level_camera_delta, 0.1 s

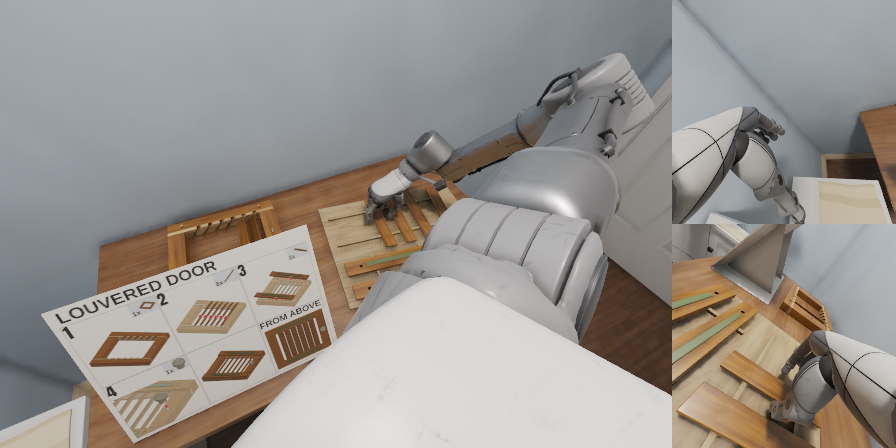R 132 650 574, -3 100 -1, -97 -3 -26, 28, tips 14 20 134, 17 82 136, 6 47 80, -11 43 71. L -607 112 -12, 0 100 0, 81 0 -59, 104, tips 9 10 133, 25 -112 135, 6 -113 135, -11 -113 131. Base. Head -54 50. Camera 691, 0 77 64, 100 0 0

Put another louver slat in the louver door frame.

R500509500500500500499t500500500i500499500m500500500r500500500 L500500500500500500500 B500500500 E501500
